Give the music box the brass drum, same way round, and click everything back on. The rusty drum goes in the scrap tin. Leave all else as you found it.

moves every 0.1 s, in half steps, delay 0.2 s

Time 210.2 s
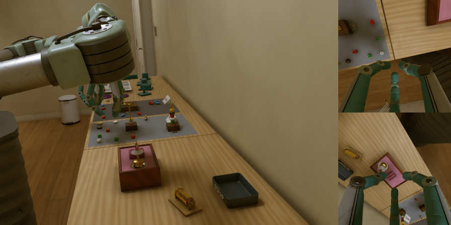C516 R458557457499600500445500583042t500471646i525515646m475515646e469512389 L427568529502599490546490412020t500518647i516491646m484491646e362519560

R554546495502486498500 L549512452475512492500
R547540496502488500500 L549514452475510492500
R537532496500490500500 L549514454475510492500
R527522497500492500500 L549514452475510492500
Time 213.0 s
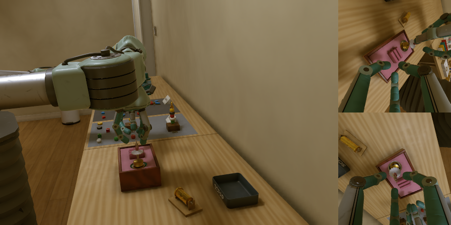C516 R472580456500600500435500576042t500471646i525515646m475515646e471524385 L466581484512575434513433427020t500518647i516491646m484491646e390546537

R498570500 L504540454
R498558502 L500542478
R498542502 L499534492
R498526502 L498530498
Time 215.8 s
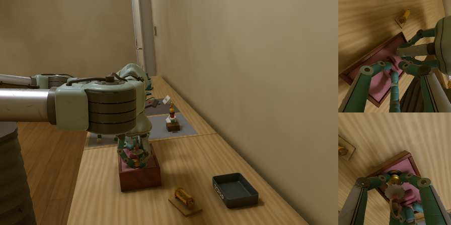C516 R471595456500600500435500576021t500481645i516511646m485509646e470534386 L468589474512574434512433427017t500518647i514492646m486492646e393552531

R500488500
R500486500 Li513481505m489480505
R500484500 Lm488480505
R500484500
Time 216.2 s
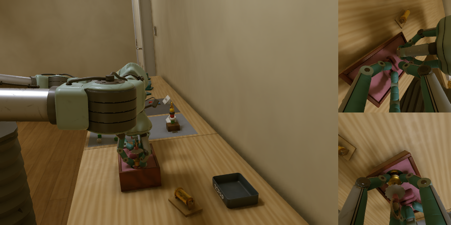C516 R471594456500600500435500576021t500481645i516510645m486510645e470533386 L468589474512574434512432427017t500518647i514492646m486492646e393552531

R498484502m527481479 Li514481505m487480505
R498486502
Li515481506m487480506
Lm486480506
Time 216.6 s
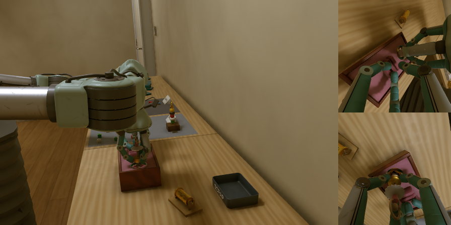C516 R471591456500600500435500576021t500481645i516510645m486509645e470532386 L468589474512574434512433427018t500518647i514491646m486491646e393552531

Li516481506
R500498500
Lm485480506
Li517481506
hold
Ri472481479 Lm484480505
R500498502
R501498504 Li517481505
Li517481505m484480505
hold
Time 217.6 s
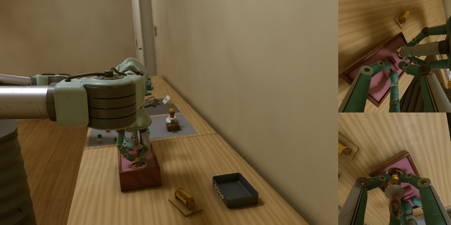C516 R471591456500600500435500576021t500481645i515510645m486509645e470532386 L468588474512574434512432427019t500518647i515491647m485491647e393551531

Li516482505
R500500500
Rt500524486i473480479m526481479
Li514482505
R504490501t500520489i477482484m522483484 L495518503m486481505
R512476502t500517491i481484487m518485487 L495500503m487481505
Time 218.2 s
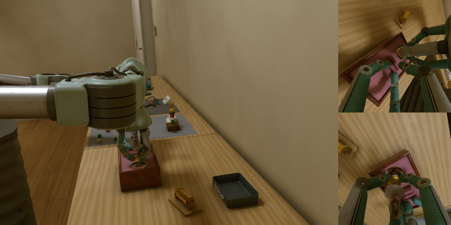C516 R472591456500600500435500576021t500481645i516510645m486509645e470532386 L468588474512574434512432427022t500518647i517490647m483491647e393551531

R536468504t500515493i483486490m515487490 L492482523m487481504
R568470508t500514494i485488491m514489492 L486470556i512484504
R598480509t500513494i487489492m512490493 L480464592i505491501m490485503
R616486512i488489493m511490494 L474460615i492509497m498495501
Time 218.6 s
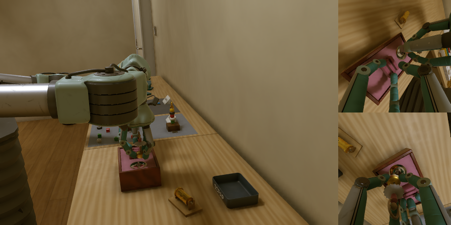C516 R477588457500600500435500576022t500479646i516509646m485508645e470529387 L468586477512574434513433427040t500518647i528476652m477483650e393550533

R624492511t500512495i489490494m510491494 L475460622i488515496m509513497
R628496510500498498500 L475466620i488514496m512516496
R618516508 L478470604i493508497m509513496
R598548507t500512495i490491494m509492495 L481478584
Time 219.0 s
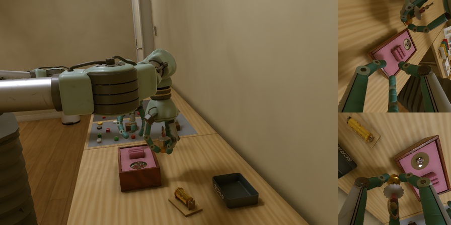C516 R496587459499600500435499576022t500479646i516509646m485508646e470526393 L465581495512574434513433427029t500518647i519487648m479485649e387544541

R566580503 L486484556
R534602502 L491490531m501501499
R512598500
R502580498 Lm501500500
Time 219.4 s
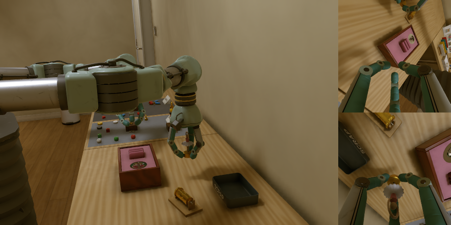C516 R508594460499600500435499576022t500479646i516509646m485508646e469529400 L463579506512574434513433427021t500518647i516490647m484491647e385541544

R498558498
R496538497
R496524497
hold
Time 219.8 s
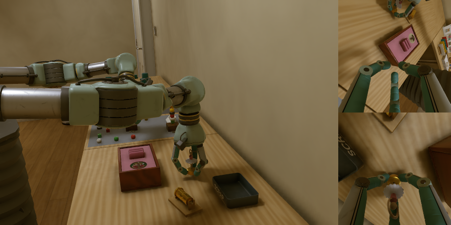C516 R510608460500600500434500576022t500479646i516509646m485508646e467538403 L462578507512574434513433427021t500518647i516490647m484491647e384540544

R496504499
hold
Ri491491495m508492496
hold
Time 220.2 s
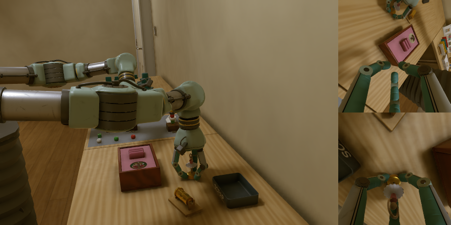C516 R510610460500600500435500576022t500479646i516509646m485508646e467539404 L462578507512574434513433427021t500518647i516490647m484491647e385540544

hold
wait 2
R494496497 L496498499
Rm508492495
hold
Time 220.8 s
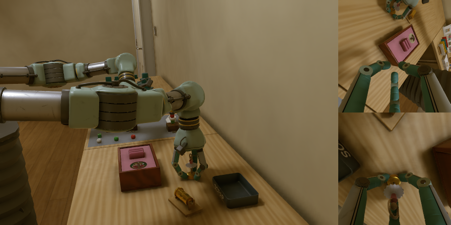C516 R510610460500600500435500576022t500479646i516509646m485508646e467539404 L462578507512574434513433427021t500518647i516490647m484491647e385540544

hold
R496496497
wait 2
Rt500509496i493493496m506494496
Rt500503499i498498499m502498499
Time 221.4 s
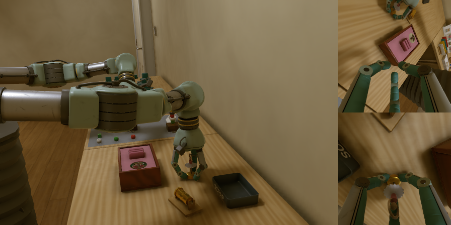C516 R509610460500600500435500576023t500479646i517509646m485508646e467539403 L462578507512574434513433427021t500518647i516490647m484491647e384540545

Rt500499500i501500500m499500500
Rt500498500i502501500m498501500
Rt500497500i503501500m497502500
Rt500496500i504502500m496502500
Rt500488500i511507500m488507500
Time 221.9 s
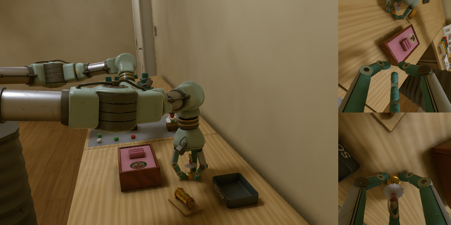C516 R509609460500600500435500576028t500476646i519510646m483509646e467539403 L462578507512574434513433427021t500518647i516490647m484491647e384540545

Rt500483500i516510500m483510500
Rt500488500m486509500
Ri508505500
hold
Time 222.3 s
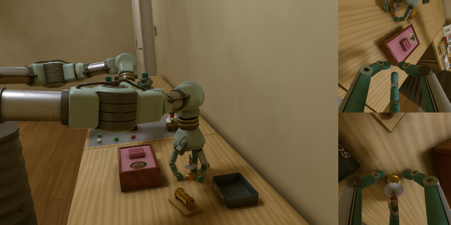C516 R509609460500600500435500576060t500460647i532518646m468518646e467539403 L462578507512574434513433427021t500518647i516490647m484491647e384540545

hold
R496494497
R496476497
R496452497
R496416499
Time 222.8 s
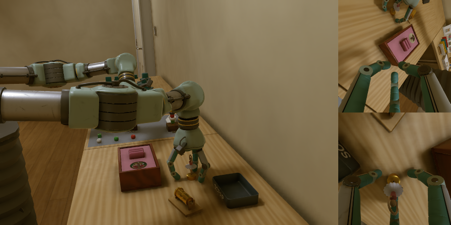C516 R509609460500600500435500576065t500459647i535520646m465520646e468539403 L462578507512574434513433427021t500518647i516490647m484491647e384540545

R492390501
R477378504500494500500
R456384511500486500500
R422416519500472500500
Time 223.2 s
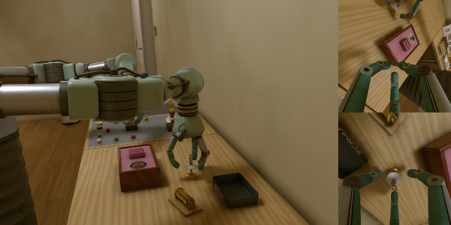C516 R509597460500600500435500576065t500459647i535520646m465520646e468533402 L462578507512574434513433427021t500518647i516490647m484491647e384540545

R392452528500462500500
R370482534498454500500
R364494537498450500500
R364496537500450500500
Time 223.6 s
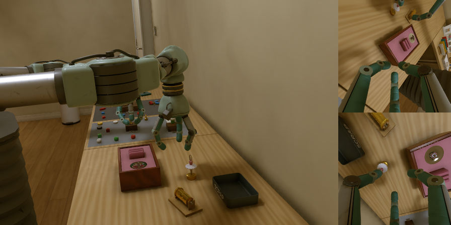C516 R497585463500600500424500565065t500459647i535520646m465520646e469524398 L462578507512574434513433427021t500518647i516490647m484491647e384540545

R372498535500454502500
R396498527500464502500
R426498520500474502500
R454498510500484502500
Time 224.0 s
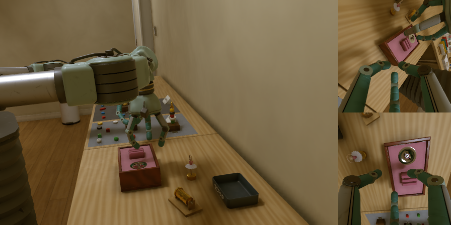C516 R477584469501600500410501543065t500459647i535520646m465520646e469523398 L462578507512574434513433427021t500518647i516490647m484491647e384540544

R473498505500490500500
R486498502
R492498501 L496498497
hold
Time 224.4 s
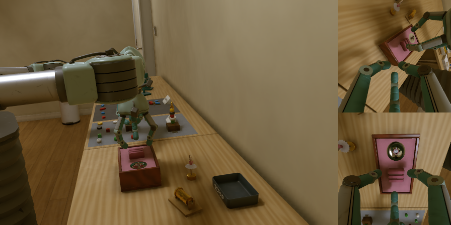C516 R469585471501600500406501534065t500459647i535520646m465520646e469523401 L462578507512574434513433427021t500518647i516490647m484491647e385540544

hold
hold
R498510500
R496524499502500502500
R496538499
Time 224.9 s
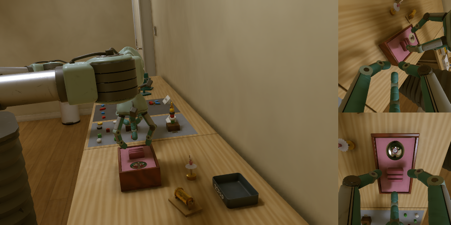C516 R469585471501600500406501534065t500459647i535520646m465520646e469524401 L462578507512574434513433427021t500518647i516490647m484491647e384540544

R496542497
R498538498
R498528498
R498518498
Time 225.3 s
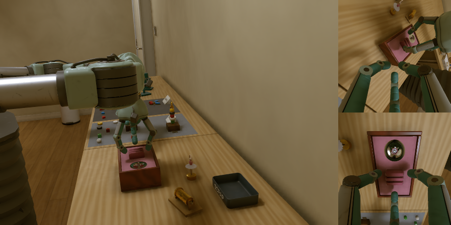C516 R468590471499600500406499534065t500459647i535520646m465520646e469528401 L462578507512574434513433427021t500518647i516490647m484491647e384540545

R498510500
hold
hold
hold
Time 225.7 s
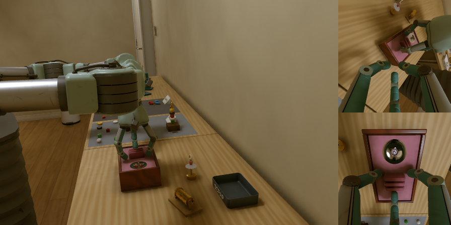C516 R468594471499600500406499534065t500459647i535520646m465520646e469530401 L462578507512574434513433427021t500518647i516490647m484491647e384540545

R498498498
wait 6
Rt500505500i496498500m504498500
hold
Rt500505500i496498500m504498500
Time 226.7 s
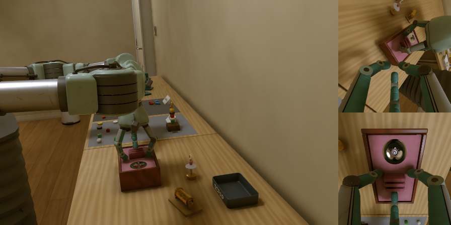C516 R468594471500600500406499534064t500460647i535520646m465520646e469530401 L462578507512574434513433427021t500518647i516490647m484491647e384540545

Rt500505500i496498500m504498500
Rt500505500i496498500m504498500
Rt500505500i496498500m504498500
Rt500500499i499499500m504498500
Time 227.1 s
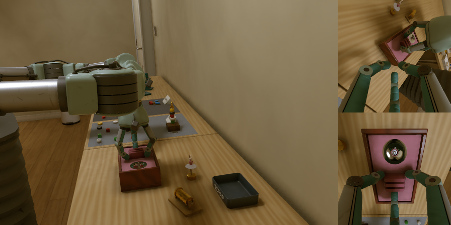C516 R468594471500600500406499534052t500467647i530517646m470517646e469530401 L462578507512574434513433427021t500518647i516490647m484491647e384540545

Rt500503499i497498499m503498499
Rt500509497i489494496m510494496
Rt500516495i482490493m516490493
R498490498t500517494i480488492m519489492
R498476498
R499458492
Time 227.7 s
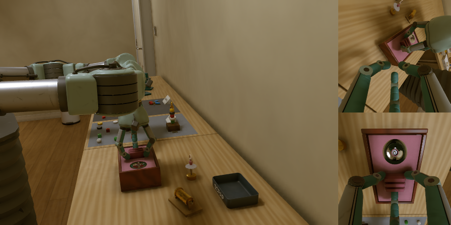C516 R468594471500600500406499534048t500469646i528517646m473516646e469530401 L462578507512574434513433427021t500518647i516490647m484491647e384540545

R501442482
R502444456
R504458417
R506478383
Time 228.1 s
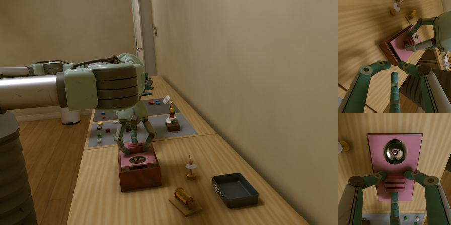C516 R469587469500600501406500534047t500469646i528517646m473516646e469525398 L462578507512574434513433427021t500518647i516490647m484491647e384540545

R507490363
R509496355
R509498353
R509498355
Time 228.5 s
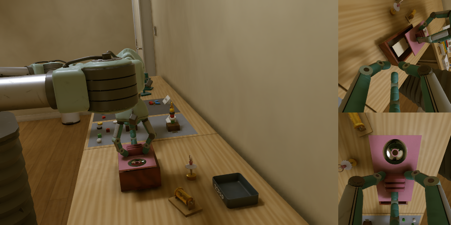C516 R470585450500600501406500534047t500469646i528517646m473516646e470524379 L462578507512574434513433427021t500518647i516490647m484491647e384540545

R507498355498498500500
R507512365
R505538379
R504570409
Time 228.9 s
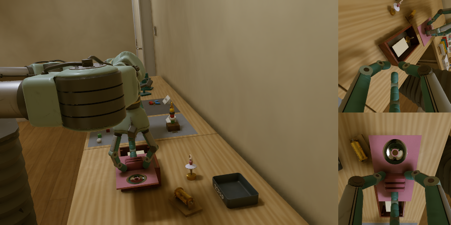C516 R472585427500600501406500533047t500469646i528517646m473516646e466524357 L462578507512574434513433427021t500518647i516490647m484491647e384540545

R501598445
R500604476
R497592493
R496568499
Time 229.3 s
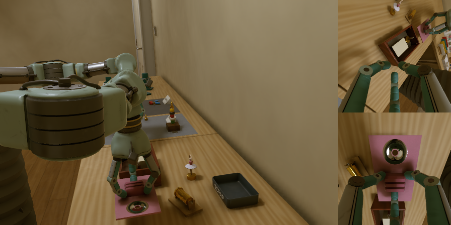C516 R473598416500600500406500533047t500469646i528517646m473516646e463530347 L462578506512575434513433427021t500518647i516490647m484491647e385540544

R496544501500500500500
R496526501
hold
hold
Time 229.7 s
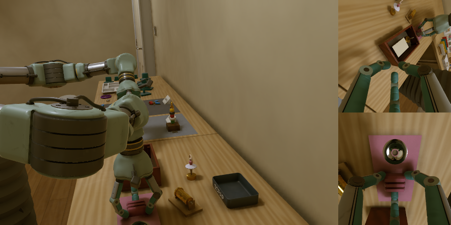C516 R473608416499600500406499533047t500469646i528517646m473516646e462535347 L462578507512575434513433427021t500518647i516490647m484491647e385540544

hold
R498500500t500512496i486490495m514492495 L498506489
R498496500t500504499i495497499m505497499 L499516480
R498478500t500499500i501500500m499500500 L502528466
R498452500t500498500i502501500m498501500 L503534460
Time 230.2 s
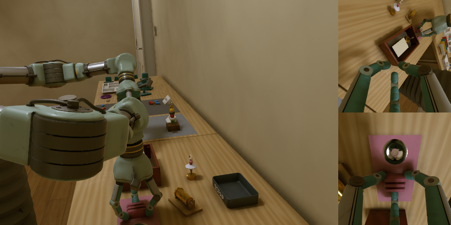C516 R473608416500600500406500533048t500469646i528517646m473516646e462535347 L462579506512574434513433427021t500518647i516490647m484491647e385541544

R500414502t500497500i502502500m497502500 L501532460
R497388508500498500500t500496500i503502500m497502500 L500526467
R492390537500490500500t500488500i510506500m490506500 L497514479
R485412575500482500500t500487500i510505500m489506500
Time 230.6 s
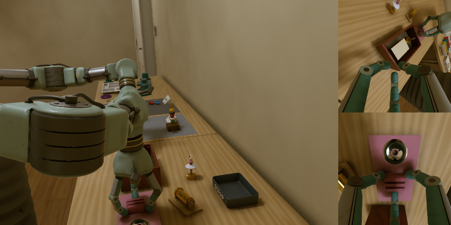C516 R473601416500600500406500533054t500466646i531518646m470517646e463531347 L463584500511575434513433427021t500518647i516490647m485491647e385545542

R483446611500472500500i508504500
R481472633500468500500
R479488643500464500500
R477494646500464500500
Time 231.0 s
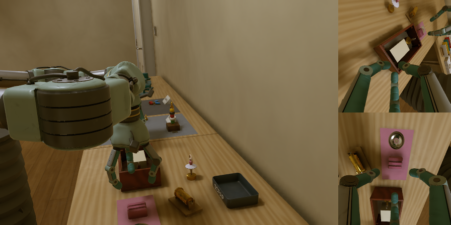C516 R472588427500600500403500523077t500453646i540523646m460523646e467525359 L463586498512575434513433427021t500518647i516490647m485491647e386546542

R477496646500464500500
R477496646500464498500
R477496642500464498500
R479496634502466498500
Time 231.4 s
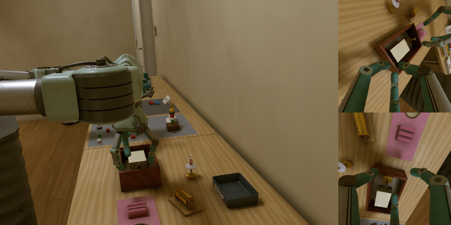C516 R469587450499600500400499504079t500452646i541524646m459524646e471525382 L463586498512575434513433427021t500518647i516490647m485491647e386546542

R484496607502474500500
R487496577502480500500
R490496545
R494496525
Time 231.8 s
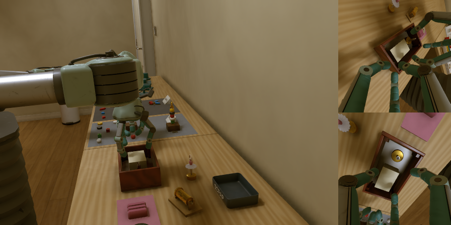C516 R466587470499600500401499487079t500452646i541524646m459524646e469524401 L463586498512574434513433427021t500518647i516490647m485491647e386546542

R496498511500496498500
hold
R498498502
hold
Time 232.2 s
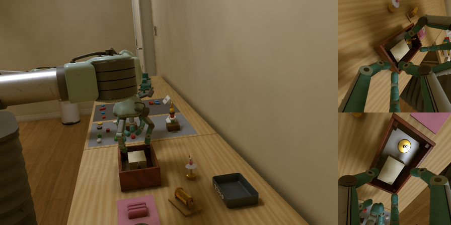C516 R465587475499600500402499483079t500452646i541524646m459524646e468523404 L463586498512574434513433427021t500518647i516490647m485491647e386546542

hold
hold
L501504482
L505514468
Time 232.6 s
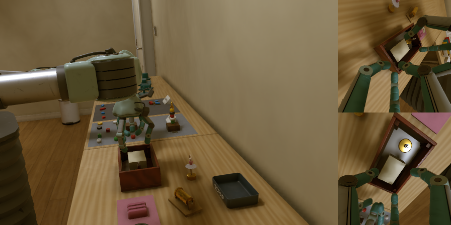C516 R465587475500600500402500482079t500452646i541524646m459524646e468523405 L463586498512574434513433427021t500518647i516490647m485491647e386546542

L507526459
L509534461e515532470
L504536474
L500534488
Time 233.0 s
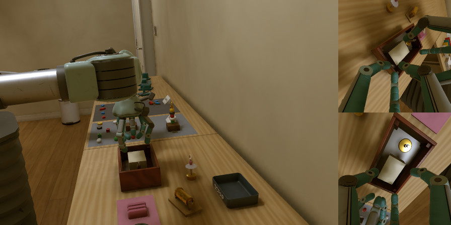C516 R465587475500600500402500482079t500452646i541524646m459524646e468523405 L465589494511574434513433427021t500518647i516490647m485491647e387548540

L496530497
L495526503
hold
Lm499495502
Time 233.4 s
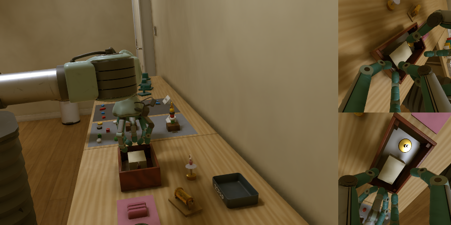C516 R465587475500600500402500482079t500452646i541524646m459524646e468523405 L465593492512574434513433427017t500518647i516495645m485495645e387551538

L498516498i501494502m498493502
L498516498
Li502492503m497491503
Li503491504
R500500498 Li503490504m497490504
R502516498 Li503489504m496489504
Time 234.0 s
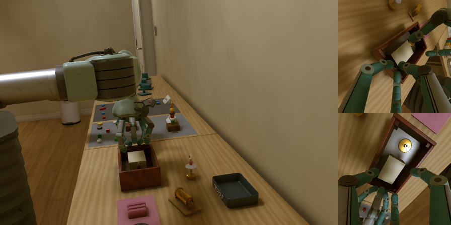C516 R465587475500600500402500482079t500452646i541524646m459524646e468523405 L465594493512574434513433427017t500518647i515498645m485498645e387552538

R503534496 Li504488504m496488504
R503554496 Li504487504m496487504
R501560496 Li505486505m496486505
R500556498 Li505485505m496485505
R500542500 Li505484505m496484505
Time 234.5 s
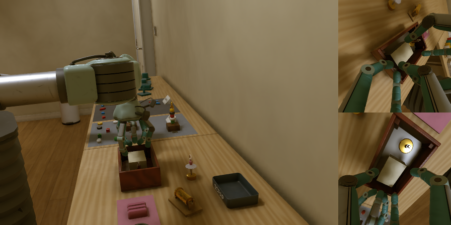C516 R465592475500600500402500482079t500452646i541524646m459524646e468528405 L465593493512574434512433427017t500518647i515497645m484497645e388552538

R500526500 Li505483504m496483504
R500514500 Li505482504m496483504
L496520499i505481504m496482504
R500504500 Li505481504m496481504
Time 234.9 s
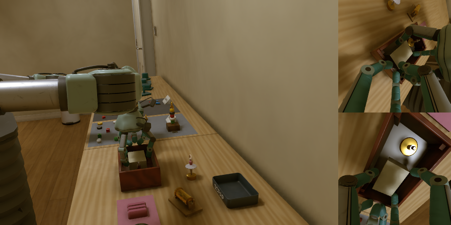C516 R465599475500600500402500482079t500452646i541524646m459524646e468531405 L465593492512574434512432427017t500518647i515495646m485495646e388551538

Rm499500501 Li505481504
Li505481504m495481504
Li505481504m495481504
Li505480504m495480504
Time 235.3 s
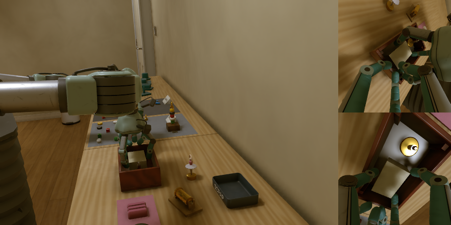C516 R465600475500600500402500482080t500452646i541524646m458524647e468532405 L465592492512573433512432428019t500518647i515492646m485492646e388551538

Li506480504
Lm495480504
Rt500504500i496498500m503498499 Li506480504
Rt500510500m510494499 Lm495480504
Rt500505500i496497500m505497500 Li506480504
Rt500501500i499499500m500499500 Lm494479504
Rt500509498i487492498m510492498 Li506479504
Rt500519495i476485493m522485493
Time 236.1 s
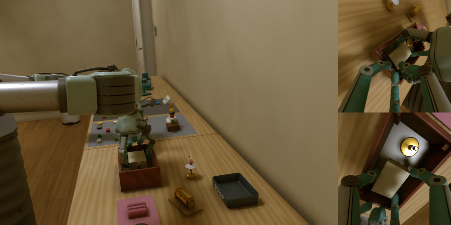C516 R465600475500600500402500482074t500456647i539523647m461524647e468532405 L465592492512573433512432428019t500518647i515492646m485492646e388551538

R500498500t500526492i469481488m530481488 Li507479504m494479504
R500494500t500526492i476481490m525482490 Lm494479504
R500492500t500531491i481480491m519480491
R500488500t500529492i486479492m514480493
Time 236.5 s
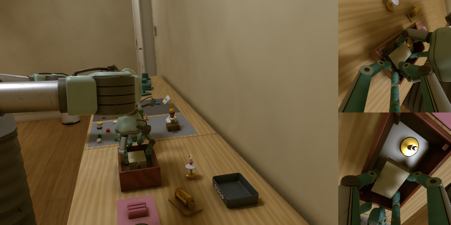C516 R465600474500600500402500482056t500457646i525521644m475521644e468532405 L465592492512573433512432428019t500518647i515492646m485492646e388551538

R500486500t500528492i487478492m512479493 Li507479504m493478504
R500484500t500527492i489478492m511479493
R500482500t500526493i491479494m508480495 Li508479504
R498490500t500525493i493480494m506481495
R500490500t500526493i494480495
